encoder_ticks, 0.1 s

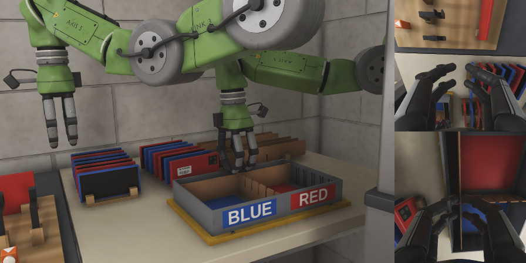R joints -36 -42 72 73 131 135 -2, 315 -17 70, -6 -1 -100, -98 21 6, 5, tips 18 -10 146, 18 11 145, -18 10 146, -18 -13 146. L joints 19 -16 79 51 64 -153 -147, 470 332 175, 0 0 -100, 98 -21 0, 16, tips 18 16 147, 18 -16 146, -18 -16 146, -18 16 146. Torso joints 803. Base. Camera -255 531 317, 78 -59 -20, -61 -79 -4
1634,1571,2870,2878,3538,3586,2031,5,18,-10,146,18,11,145,-18,10,146,-18,-13,146,2265,1862,2950,2634,2776,312,372,16,18,16,147,18,-16,146,-18,-16,146,-18,16,146,803,0,0,2048

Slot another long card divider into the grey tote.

1669,1563,2908,2862,3516,3616,1975,7,18,-12,147,18,12,146,-18,12,146,-18,-14,146,2265,1862,2951,2634,2776,312,372,16,18,15,146,18,-15,147,-18,-15,147,-18,15,147,803,0,0,2048
